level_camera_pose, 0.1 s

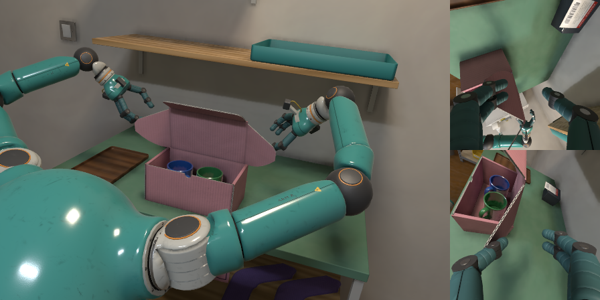R 183 365 1004, -55 68 49, 22 -45 87, 56, tips 0 -37 146, 12 36 147, -12 36 147. L -234 364 1144, 74 67 8, 33 -47 82, 56, tips 0 37 146, 12 -36 147, -12 -36 147. Base. Camera 595, 4 38 92, 100 -9 0
R546591501445568549522455587056t500500500i500500500m500500500 L442591536574567508533453582056t500500500i500500500m500500500 B500500500

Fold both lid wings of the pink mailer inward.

R541592498444568547527461588056 L444592530574568505530460586056m500499500
